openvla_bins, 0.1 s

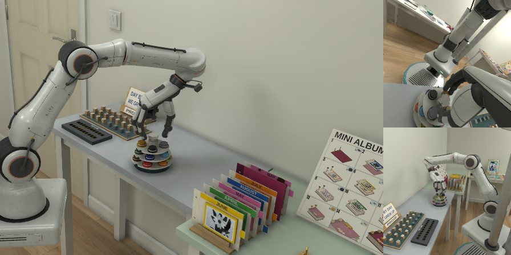R -135 21 1575, -8 91 40, -95 5 -31, 56, tips 21 28 176, 33 105 178, 9 105 178, -14 57 94, -30 56 84. Base. Camera 1595, 8 -91 -40

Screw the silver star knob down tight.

128 128 128 129 117 123 104 128 128 128 128 128 128 128 128 128 128 128 128 128 128 128 128 128 128
